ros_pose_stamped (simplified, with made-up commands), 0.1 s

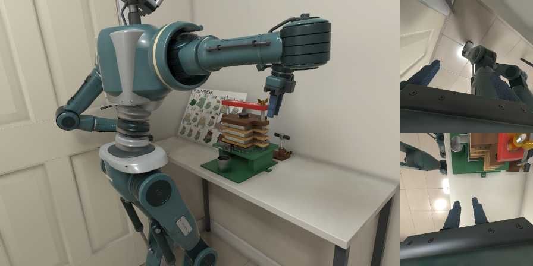R 323 -310 1034, -4 20 -98, 98 18 -1, 26. L 119 270 716, -3 -11 -99, 29 -95 9, 110. Base. Camera -377 -803 1239, 59 75 -30, 77 -63 -7
right_pose: {position: {x: 0.3232, y: -0.3101, z: 1.0343}, orientation: {x: -0.636, y: -0.765, z: -0.063, w: 0.080}}
right_gripper: {position: 0.0257}
left_pose: {position: {x: 0.1191, y: 0.2695, z: 0.7161}, orientation: {x: 0.988, y: 0.145, z: -0.022, w: 0.051}}
left_gripper: {position: 0.1100}
base: {forward: 0.0000, left: 0.0000, turn_left: 0.000}

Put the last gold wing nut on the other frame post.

right_pose: {position: {x: 0.3568, y: -0.3049, z: 0.9951}, orientation: {x: -0.677, y: -0.715, z: -0.116, w: 0.127}}
left_pose: {position: {x: 0.1193, y: 0.2698, z: 0.7158}, orientation: {x: 0.988, y: 0.146, z: -0.022, w: 0.051}}
base: {forward: -0.0001, left: 0.0000, turn_left: 0.000}
